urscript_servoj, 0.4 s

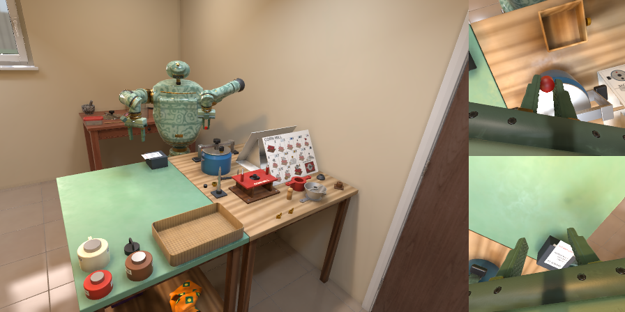R joints 110 17 -96 41 -120 117 5, 658 -219 252, 0 0 -100, -35 -94 0, 62. L joints 135 37 -121 106 154 -98 84, 440 185 258, -18 0 -98, 5 100 0, 21. Torso joints 282. Base. Camera 2146 56 782, -90 18 -39, 17 98 6
servoj([1.9145, 0.3004, -1.6820, 0.7101, -2.0945, 2.0371, 0.0875]) # right
rq_move(111) # right
servoj([2.3542, 0.6461, -2.1090, 1.8450, 2.6828, -1.7160, 1.4612]) # left
rq_move(207) # left
set_torso([0.282])
set_base([0.000, 0.000, 0.0000])

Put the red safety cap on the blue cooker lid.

servoj([1.9183, 0.3033, -1.6822, 0.7153, -2.0946, 2.0398, 0.0885]) # right
servoj([2.2453, 0.6782, -2.0878, 1.6110, 2.6502, -1.7359, 1.7227]) # left
rq_move(255) # left
set_torso([0.281])
